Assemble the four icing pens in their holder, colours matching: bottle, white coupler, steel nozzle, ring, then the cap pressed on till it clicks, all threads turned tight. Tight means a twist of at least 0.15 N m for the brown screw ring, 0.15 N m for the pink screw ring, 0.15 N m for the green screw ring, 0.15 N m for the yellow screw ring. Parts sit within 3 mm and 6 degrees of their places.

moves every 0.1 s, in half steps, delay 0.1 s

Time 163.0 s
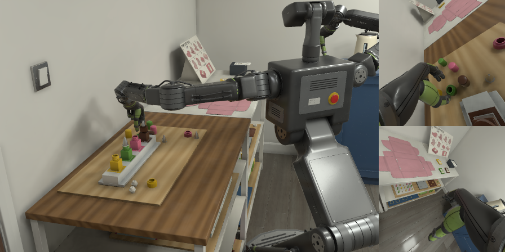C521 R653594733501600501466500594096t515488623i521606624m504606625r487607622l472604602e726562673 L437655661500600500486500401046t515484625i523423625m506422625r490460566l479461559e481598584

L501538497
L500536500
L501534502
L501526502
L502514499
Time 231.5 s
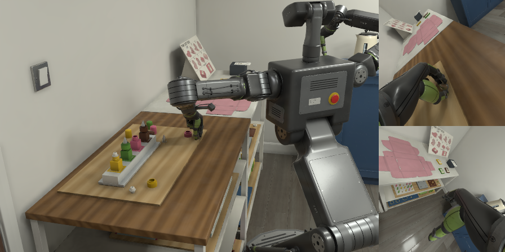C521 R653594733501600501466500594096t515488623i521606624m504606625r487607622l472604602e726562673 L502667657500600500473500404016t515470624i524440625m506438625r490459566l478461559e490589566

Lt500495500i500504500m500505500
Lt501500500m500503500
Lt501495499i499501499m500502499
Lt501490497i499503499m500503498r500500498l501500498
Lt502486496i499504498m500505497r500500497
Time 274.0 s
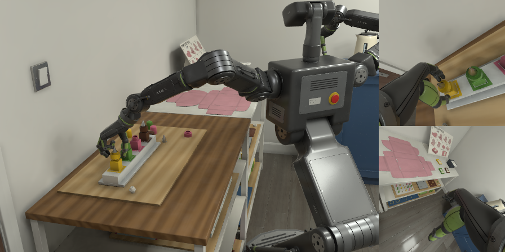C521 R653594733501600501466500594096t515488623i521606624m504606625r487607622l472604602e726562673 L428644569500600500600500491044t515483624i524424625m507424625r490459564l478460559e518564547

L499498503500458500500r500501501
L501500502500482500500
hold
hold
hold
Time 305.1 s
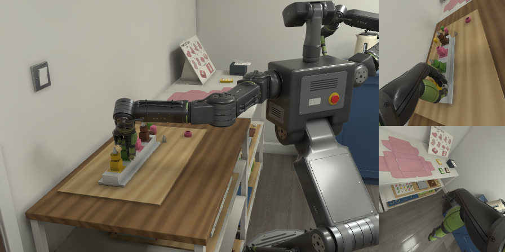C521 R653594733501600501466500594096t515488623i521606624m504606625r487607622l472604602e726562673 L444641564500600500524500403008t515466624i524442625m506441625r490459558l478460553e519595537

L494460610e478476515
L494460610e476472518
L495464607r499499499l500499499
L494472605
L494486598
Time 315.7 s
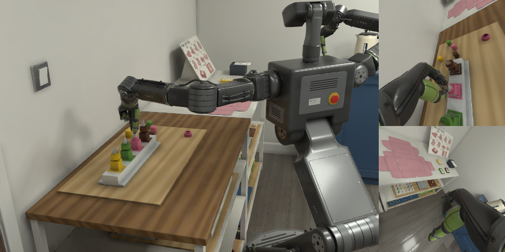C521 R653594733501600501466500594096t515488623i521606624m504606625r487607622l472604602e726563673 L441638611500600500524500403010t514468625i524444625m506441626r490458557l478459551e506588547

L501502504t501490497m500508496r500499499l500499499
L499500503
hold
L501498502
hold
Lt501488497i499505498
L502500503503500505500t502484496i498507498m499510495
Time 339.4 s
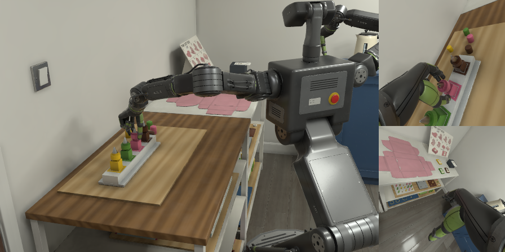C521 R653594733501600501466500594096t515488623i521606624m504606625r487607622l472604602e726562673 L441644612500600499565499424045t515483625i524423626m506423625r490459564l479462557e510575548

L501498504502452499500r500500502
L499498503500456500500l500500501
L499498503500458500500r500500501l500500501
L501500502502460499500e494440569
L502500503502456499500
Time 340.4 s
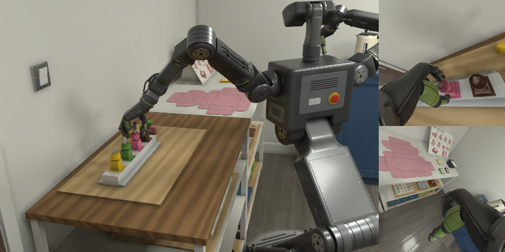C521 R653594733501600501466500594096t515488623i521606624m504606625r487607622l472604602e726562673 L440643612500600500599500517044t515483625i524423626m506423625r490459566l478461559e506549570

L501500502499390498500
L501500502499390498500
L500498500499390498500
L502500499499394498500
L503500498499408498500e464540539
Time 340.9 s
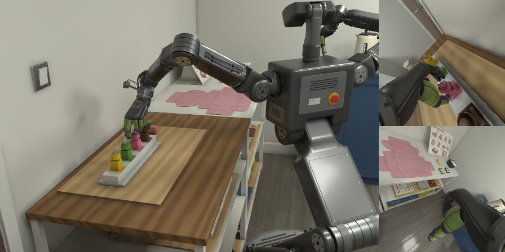C521 R653594733501600501466500594096t515488623i521606624m504606625r487607622l472604602e726563673 L440643613500600501537500593044t515483625i524423626m506423625r490459566l478461559e493557583

L502498499499432498500
L502498499500464500500
hold
hold
hold
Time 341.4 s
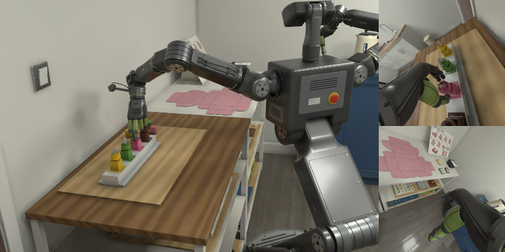C521 R653594733501600501466500594096t515488623i521606624m504606625r487607622l472604602e726562673 L440644612500600500497500600044t515483625i524423626m506423625r490459566l478461559e488563589

hold
Le497514488
Le492532477
L501498502e491540472
Le492532481
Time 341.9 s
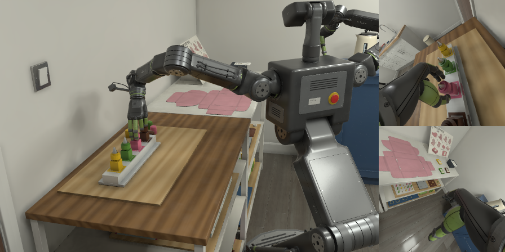C521 R653594733501600500466500594096t515488623i521606624m504606625r487607622l472604602e726562673 L440643612500600500497500600044t515483625i524423626m506423625r490459566l478461559e487566586

L501498502
hold
hold
hold
hold
L500498500500502500500t500491500i500509500m501508500
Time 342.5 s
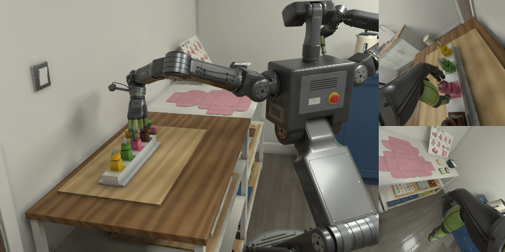C521 R653594733501600500466500594096t515488623i521606624m504606625r487607622l472604602e726562673 L440643612500600500497500600044t515483625i524423626m506423625r490459566l478461559e486571584

L500498500500506500500t500488500i500513500m501512500
L503496501500508500500t500489500i500512500m500512500
L503496501500510500500t500501500i500502500m500505500
L501498502500520500500t500493498i499504499m500501499
L501498502500538500500t501484496i499507498m500504498r500500497l501499498
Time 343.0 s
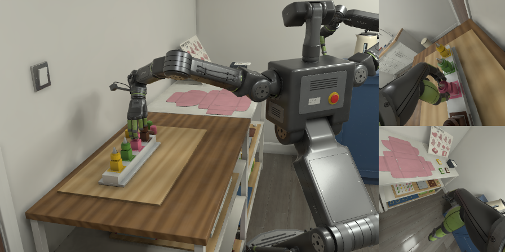C521 R653594733501600501466500594096t515488623i521606624m504606625r487607622l472604602e726562673 L440643612500600500505500600030t515478625i524432626m506433626r490459566l478461559e487569583

L501498502501568502500t502476493i498511497m499507497
L501498502501594502500t501477493i498512496m499509496r500500497l501499497
L501496502501608502500t501477493i498514496m500510496r500500497
L503496501500610500500l500500498
L503498501500610500500r500500497l500500498
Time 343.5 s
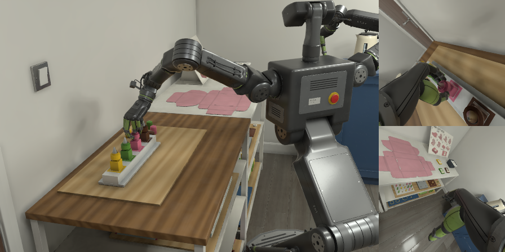C521 R653594733501600500466500594096t515488623i521606624m504606625r487607622l472604602e726562673 L440644612500600500573499569026t515474624i524433626m506433625r490459562l479460556e495560576

L501498502501608502500l500500498
L502498503501600502500r500499497l500499498
L502498503501592502500e538482474
L501498502500580500500r500499497l500499498
L501498502500560500500e512476511
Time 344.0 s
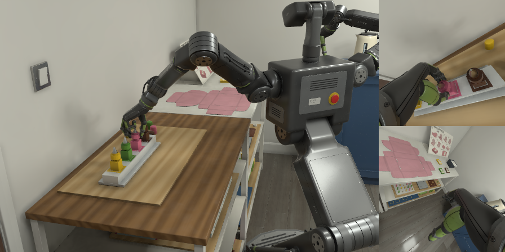C521 R653594733501600501466500594096t515488623i521606624m504606625r487607622l472604602e726562673 L441644612500600500599500483026t515474624i524433626m506433625r490459558l478459553e508553564

L499498503501546502500e504500492
L497498502501544502500r500499499l500499499e505542453
L498498501500544500500
L501498502500550500500
L501498502500558500500
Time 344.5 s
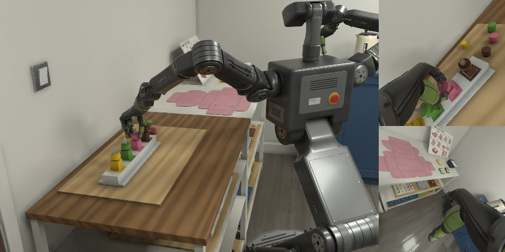C521 R653594733500600501466500594096t515488623i521606624m504606625r487607622l472604602e726562673 L440644612500600500582500442026t515475624i524433626m506433625r490458556l478458551e510558556

L502498503498564501500
L502498503498570501500
L502498503498584501500
L501498504498596501500
L501498504498604501500
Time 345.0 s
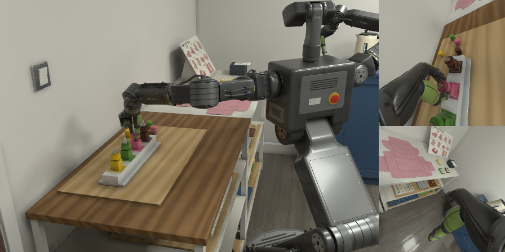C521 R653594733500600501466500594096t515488623i521606624m504606625r487607622l472604602e726562673 L441644612500600500528500404026t515475624i524433626m506433625r490458556l478458551e507584547

L501498502500606500500
L503498501500596500500
L504498502500580500500
L502498503498548501500
hold
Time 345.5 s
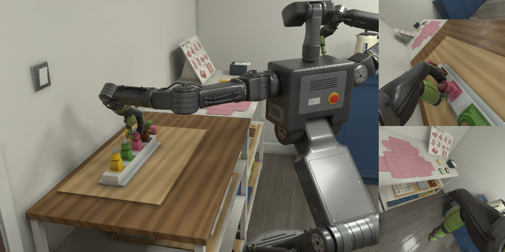C521 R653594733501600501466500594096t515488623i521606624m504606625r487607622l472604602e726562673 L441644612501600501448501415026t515475624i524433626m506433625r490458556l478458551e492593562

hold
L502498499500496500500t501482495i498511497m500508498
L503498501500492500500t500493499i499504499m500503499
L501498502500476500500t500501500i500499500m500499500
L501498502500456500500t501503500i500497500m500497500
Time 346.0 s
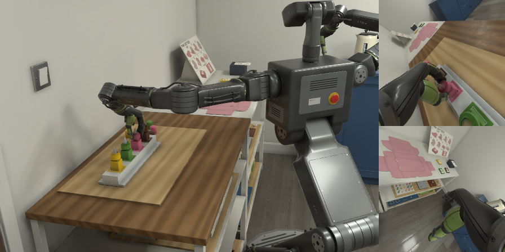C521 R653594733501600501466500594096t515488623i521606624m504606625r487607622l472604602e726563673 L441644612500600500449500414028t514476625i524433626m507433625r490458556l478458551e491594563

L501498502500426500500t501504500i500495500m500495500
L503498501499400498500t501508500i500490500m500491500r500501504l500500502
L503496501500392500500i500493500m500494500l501502505
L501496502500394500500t500503500r500503505l501503505
L499496503501406502500r500501505l501502505
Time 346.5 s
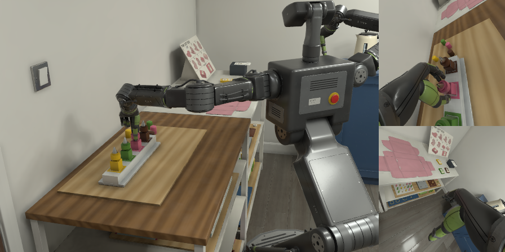C521 R653594733501600501466500594096t515488623i521606624m504606625r487607622l472604602e726562673 L441644612501600500526499403045t515484625i524423626m507424625r490459560l478459554e504588549

L499498503501424502500r500500504l500500503
L499498503500432500500t500499500i499501500r500499503l500500502e515402526
L499498503500436500500r500500502l500500502
L501498504500446500500
L502498503502454499500
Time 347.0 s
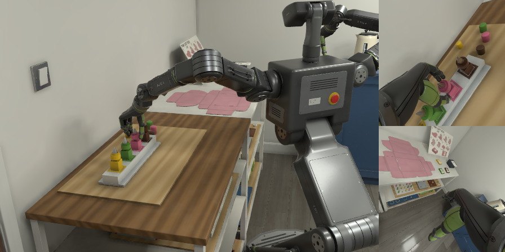C521 R653594733501600501466500594096t515488623i521606624m504606625r487607622l472604602e726562673 L440644612500600499581500441044t515483625i523424626m507424625r490460565l478461559e510564552

L501498502502456499500r500500501e495436561
L501500502502458499500e495476528
L499500503500454500500e494514494
L498498501500438500500
L497496499500418500500
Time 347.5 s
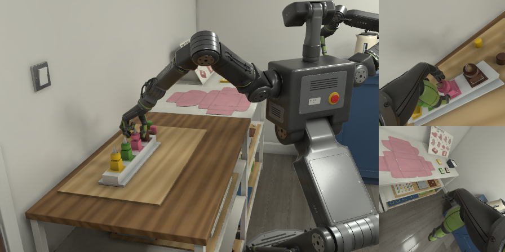C521 R653594733501600501466500594096t515488623i521606624m504606625r487607622l472604602e726562673 L441644612501600500598499479044t515483625i523424626m507424625r490460566l478461560e509552563

L498498501500404500500
L498498504500394500500
L498500501499388498500
L500500500499384498500
L503502501499390498500
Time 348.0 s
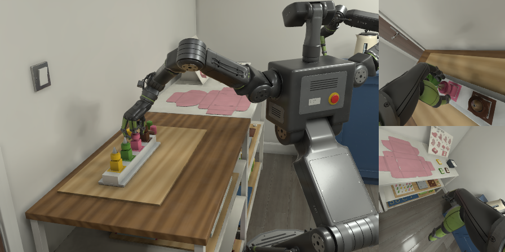C521 R653594733501600501466500594096t515488623i521606624m504606625r487607622l472604602e726562673 L440643612500600500575500566044t515483625i523424626m507424625r490460566l478461560e498559571

L503502501499406498500e456542546
L503500501499432498500
L503498501499468498500
L503498501500492500500
hold
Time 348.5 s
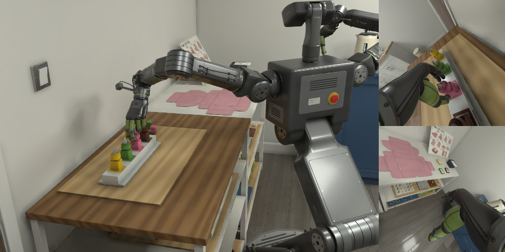C521 R653594733501600501466500594096t515488623i521606624m504606625r487607622l472604602e726562673 L440644612500600500523500597044t515483625i523424626m507424625r490460566l478461560e488568580

hold
L500498500500504500500t500489500i500512500m500511500
L500498500500506500500t500487500i500513500m500512500
L501498502500508500500i500508500m500511500
L503498501500512500500t500498499i500503499m500501499
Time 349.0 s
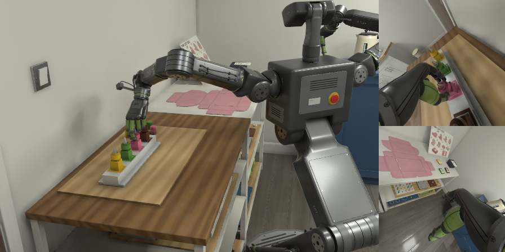C521 R653594733501600501466500594096t515488623i521606624m504606625r487607622l472604602e726562673 L440644612500600500526500597029t515477625i524433626m507432626r490460566l478461560e489568580

L503498501500522500500t501490497i499506498m499503498r500500499l501500499
L501498502500536500500t501481495i499510497m499507497r500500497l501500497
L499498503501568502500t501476493i499512496m499510496
L501498502501598502500t501478493i499513496r500500497
L503498501500614500500t502477493m500511496r500500497l500500498
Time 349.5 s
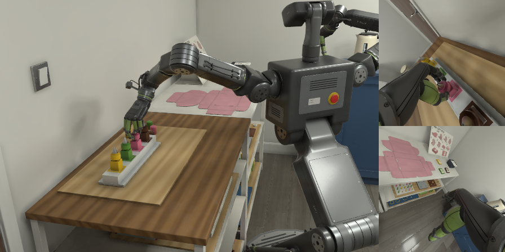C521 R653594733501600500466500594096t515488623i521606624m504606625r487607622l472604602e726562673 L440644612500600500562500578027t515475624i524434626m506432625r490460564l479461557e492563577

L503498501500616500500l500500498
L501498502500612500500r500500497l500500498
L501498502501608502500r500500497l500499498
L501498502503586501500
L501498502502558499500r500499497l500499498e516476506
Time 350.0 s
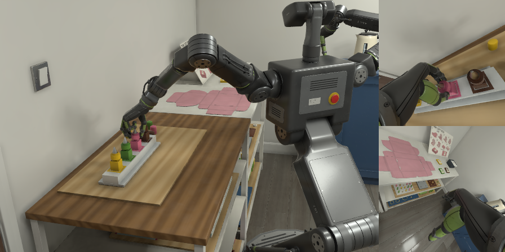C521 R653594733501600501466500594096t515488623i521606624m504606625r487607622l472604602e726562673 L441644612500600500599500488027t515475624i525434626m506432625r491460559l479460554e507554563

L501500502500546500500
L499498503499544503500e507506488
L500498500501542502500r499499499l500499498e505546453
L500498500500546500500
L501498502498552501500
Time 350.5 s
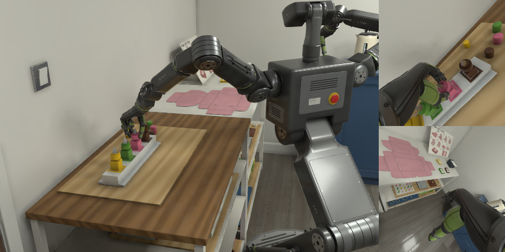C521 R653594733501600500466500594096t515488623i521606624m504606625r487607622l472604602e726563673 L440644612500600501585500448027t515475624i525434626m506432625r490459557l478459551e510555559

L502498503498556501500r500498499
L502498503500558500500
L502498503500568500500
L502500503498580501500
L499500503498590501500
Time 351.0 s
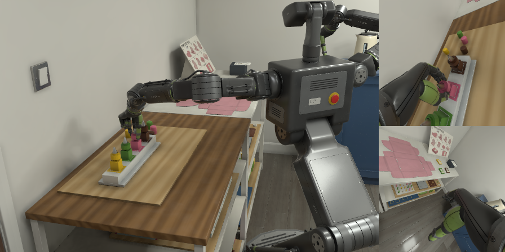C521 R653594733500600501466500594096t515488623i521606624m504606625r487607622l472604602e726562673 L441645612501600501544500410027t515475624i525434626m506432625r490457556l478458551e509580546

L501500502498602501500
L501498502498610501500
L501498502500600500500
L502498503500580500500
L504498502498546501500
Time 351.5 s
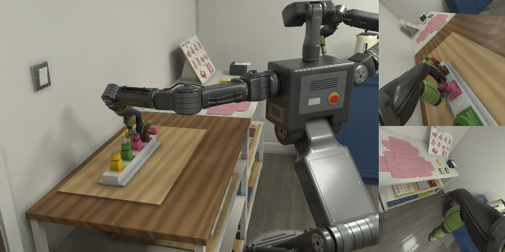C521 R653594733501600501466500594096t515488623i521606624m504606625r487607622l472604602e726562673 L441645612501600501457501410027t515475624i525434626m506433625r490457556l478458551e494593559

L503498501498516501500
hold
L503498501
hold
hold
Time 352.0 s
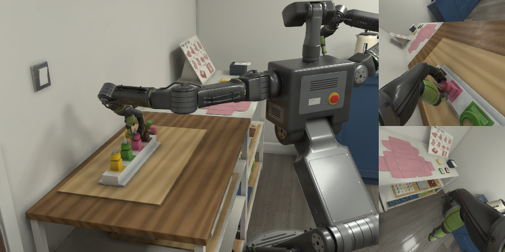C521 R653594733501600501466500594096t515488623i521606624m504606625r487607622l472604602e726563673 L441645612500600501445501416027t515475624i525434626m506433625r490457556l478458551e491594564

L501498502500498500500t501483496i498510498m500508498
L501498502500492500500t500494499i499503499m500503499
L501498502500476500500t500501500i500499500m500499500
L501498502500458500500t500503500i500497500m500497500
L501498502500430500500t501504500i500495500m500495500
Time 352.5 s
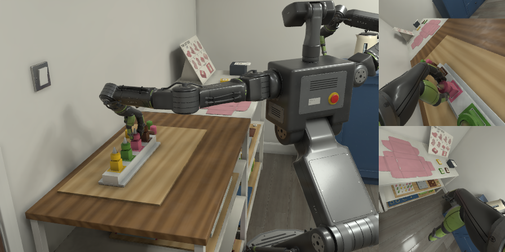C521 R653594733501600501466500594096t515488623i521606624m504606625r487607622l472604602e726562673 L441645612500600500456500410030t514477625i524433626m507431625r490457556l478458551e492593562

L501498502500406500500t501508500i500489500m500491500r500502504l500501504
L503496501500394500500t501505500i500492500m500494500r500501503l500501503
L503496501500394500500i499496500r500502507l501502506
L502496503500408500500r500501504l500500503
L499498503500420500500t500499500r500500504l500500503
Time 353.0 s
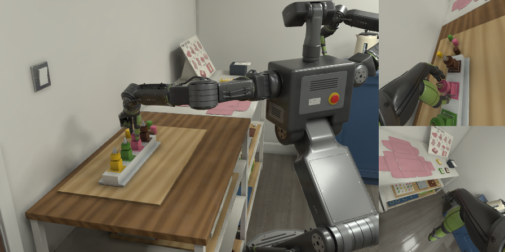C521 R653594733501600501466500594096t515488623i521606624m504606625r487607622l472604602e726562673 L441645612500600499541499409045t515483625i524423626m507423626r490459561l478460555e506585547

L498498504500426500500r500500502l500500502e517396525
L499498503503436501500r500500502
L501496504503446501500r500500502
L502498503500458500500r500500502l501500501e497414567
L502498503500476500500r500501501
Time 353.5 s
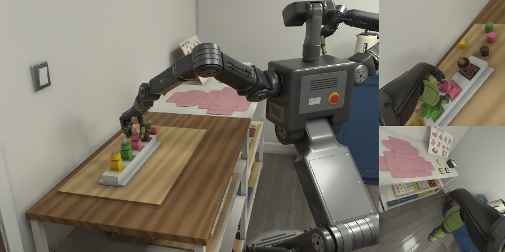C521 R653594733501600501466500594096t515488623i521606624m504606625r487607622l472604602e726562673 L440644612500600500585500447044t516483625i523423626m507423626r490459565l478460558e510560555

Lr500501501
L498498501l500501501
hold
hold
L499500503500502500500t499496500i500505500m500504500
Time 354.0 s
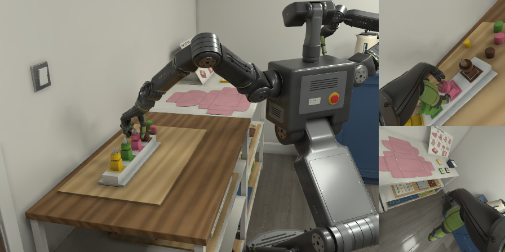C521 R653594733501600501466500594096t515488623i521606624m504606625r487607622l472604602e726562673 L441644612500600500588500452044t516482625i523423626m507423626r490460566l479461560e510553561

L499500503500506500500t499488500i500513500m500513500
L501498502500508500500t500488500
L500498500500510500500t500496499i500503499m500502499
L500500500500520500500t501489497i499503498m499503498r500500498l500500498
L500500500500534500500t502481494i499507497m499507496r500500497l501500497
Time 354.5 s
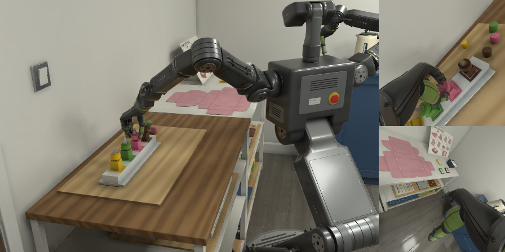C521 R653594733501600501466500594096t515488623i521606624m504606625r487607622l472604602e726562673 L440644612500600500584500446030t515476625i524432626m507431626r490460566l479461560e510557558

L500498500500550500500t502479494i499511497m499510496
L501498502498562501500r500500497l501499497
L501498504498570501500t501480494i499512497r500500497
L501498504498580501500t500480494m500510497r500500497l500500498
L502498503500592500500i498511497r500500497l500500498
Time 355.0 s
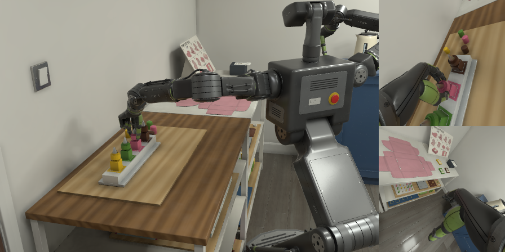C521 R653594733500600501466500594096t515488623i521606624m504606625r487607622l472604602e726562673 L441645612501600500546500411027t516474624i524432625m506431625r490460561l479460555e509579547

L501498502500600500500
L501498502499608503500r500499497l500499498
L501500502499612503500
L501500502498610501500
L502498503497600499500r499499499l500499499
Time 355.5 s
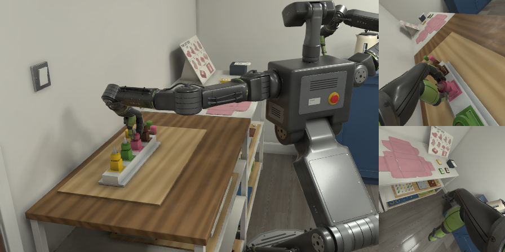C521 R653594733501600501466500594096t515488623i521606624m504606625r487607622l472604602e726562673 L441645612500600501453501412027t515474624i523433625m506431625r490459558l479460552e494593559

L502498503497584499500
L503498501497556499500
L503500501498526501500r500499499l500499499
hold
hold
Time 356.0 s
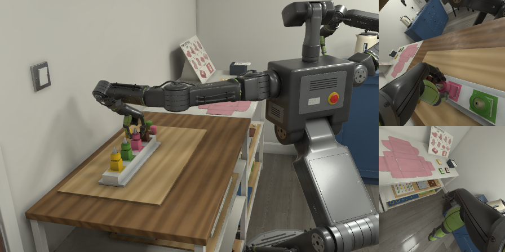C521 R653594733501600501466500594096t515488623i521606624m504606625r487607622l472604602e726563673 L441645612500600501415500448027t515474624i523433625m506431625r490458557l478458551e485595575

hold
L501498502499498498500t501481495i499510498r500499499
L501498502499496498500t500491498i500505499m500505499r500499500
L501498502500492500500t500501500i500499500m500499500r500501500
L501498502500476500500t500502500i500497500m500498500r500501500
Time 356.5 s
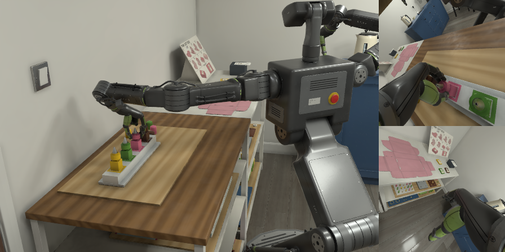C521 R653594733501600501466500594096t515488623i521606624m504606625r487607622l472604602e726562673 L441645612501600500416501446028t514475624i524432625m506431626r490457556l478458551e485595575

L501498502500458500500t500504500i499495500m500496500
L503498501500430500500t501507500i500493500m500493500r500501502l500501502
L502498499500404500500m500495500r500501506l500501503
L502498499500392500500l500501503
L503496501500390500500l501502505
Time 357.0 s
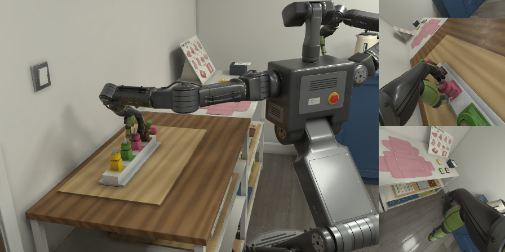C521 R653594733501600501466500594096t515488623i521606624m504606625r487607622l472604602e726562673 L440645612500600500462500408043t515482624i524425625m506424626r490459560l478459553e492593562

L501496502500390500500r500500502
L502496503501392502500r500500502l500500503
L501496504501404502500r500500502l500500502
L499498503501418502500r500500502
L499498503500426500500r500500502
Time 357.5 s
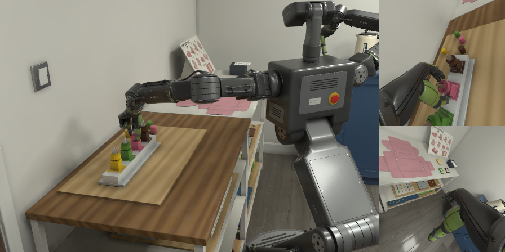C521 R653594733501600501466500594096t515488623i521606624m504606625r487607622l472604602e726562673 L441645612500600500552499415044t515483624i524424625m506424626r490459564l478460558e508580547

L499498503500436500500r500500502l501500501
L499498503501446502500
L502498503503456501500
L503498505502474499500
hold
